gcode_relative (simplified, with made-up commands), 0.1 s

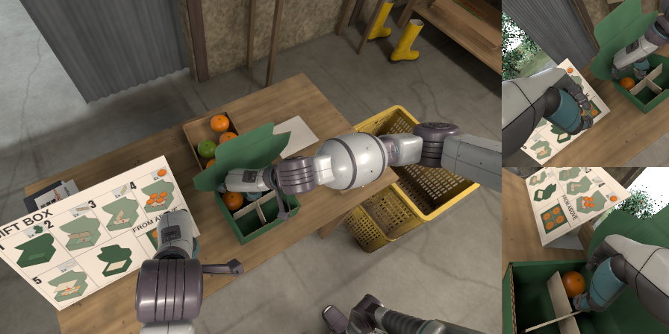R 632 81 84, 20 -1 -98, 80 58 16, 42, tips 22 15 153, 22 101 155, 9 54 87. L 555 295 241, 1 -1 -100, -93 36 -1, 14, tips 22 -41 153, 30 -75 154, 6 -75 155. Base. Camera 353 322 910, 34 -35 -87, -66 -75 5

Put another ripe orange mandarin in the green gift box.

T1 G91 G1 X-4.6 Y1.3 Z15.2 A0.0 B0.0 C0.0 S42.7
T2 G91 G1 X0.0 Y0.0 Z0.0 A0.0 B0.0 C0.0 S14.0
